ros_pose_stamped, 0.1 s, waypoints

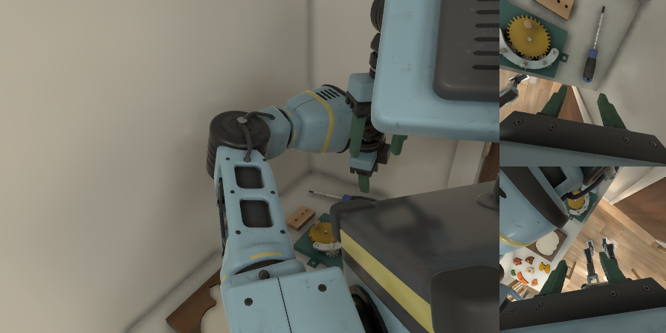R 375 31 360, 1 9 -100, -3 -100 -10, 60. L 569 -60 145, 20 -20 -96, 74 -61 28, 58. Base. Camera -118 282 695, 83 -7 -56, -15 -98 -9
right_pose: {position: {x: 0.3750, y: 0.0314, z: 0.3601}, orientation: {x: -0.999, y: 0.014, z: -0.006, w: 0.048}}
right_gripper: {position: 0.0601}
left_pose: {position: {x: 0.5693, y: -0.0598, z: 0.1447}, orientation: {x: 0.897, y: 0.419, z: 0.050, w: 0.134}}
left_gripper: {position: 0.0579}
base: {forward: 0.0000, left: 0.0000, turn_left: 0.000}

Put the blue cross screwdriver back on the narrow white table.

right_pose: {position: {x: 0.3756, y: 0.0310, z: 0.3595}, orientation: {x: -0.999, y: 0.011, z: -0.004, w: 0.050}}
left_pose: {position: {x: 0.5662, y: -0.0597, z: 0.1488}, orientation: {x: 0.897, y: 0.420, z: 0.044, w: 0.132}}
base: {forward: 0.0002, left: 0.0001, turn_left: 0.000}
